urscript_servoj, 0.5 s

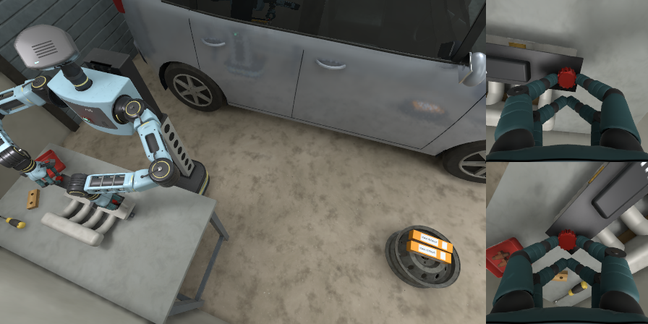R joints 85 57 -92 124 -95 87 -158, 390 -184 975, 0 0 -100, 72 70 0, 20, tips 18 -18 130, 19 19 131, -19 6 126, -19 -6 126. L joints 76 51 -81 120 -99 93 165, 402 162 974, 0 0 -100, -13 99 0, 21, tips 19 18 131, 19 -19 131, -19 -6 126, -19 6 126. Torso joints 742. Base. Camera 501 870 1950, -42 -21 -88, -33 94 -6
servoj([1.4920, 1.0034, -1.6014, 2.1639, -1.6640, 1.5133, -2.7491]) # right
rq_move(209) # right
set_thumb([0.018, -0.018, 0.130]) # right
set_index([0.019, 0.019, 0.131]) # right
set_middle([-0.019, 0.006, 0.126]) # right
set_ring([-0.019, -0.006, 0.126]) # right
servoj([1.3201, 0.8952, -1.4128, 2.0948, -1.7276, 1.6158, 2.8806]) # left
rq_move(207) # left
set_thumb([0.019, 0.018, 0.131]) # left
set_index([0.019, -0.019, 0.131]) # left
set_middle([-0.019, -0.006, 0.126]) # left
set_ring([-0.019, 0.006, 0.126]) # left
set_torso([0.742])
set_base([0.000, 0.000, 0.0000])

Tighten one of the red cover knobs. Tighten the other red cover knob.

servoj([1.4613, 1.0419, -1.5715, 2.2186, -1.6748, 1.5308, -1.9765]) # right
rq_move(243) # right
set_thumb([0.018, -0.002, 0.124]) # right
set_index([0.019, -0.006, 0.120]) # right
set_middle([-0.019, -0.004, 0.121]) # right
set_ring([-0.019, 0.004, 0.121]) # right
servoj([1.3362, 0.8593, -1.4353, 2.1052, -1.7337, 1.6093, 2.1741]) # left
rq_move(242) # left
set_thumb([0.019, 0.001, 0.125]) # left
set_index([0.019, 0.006, 0.120]) # left
set_middle([-0.019, 0.005, 0.122]) # left
set_ring([-0.019, -0.005, 0.122]) # left
set_base([0.000, 0.000, -0.0001])
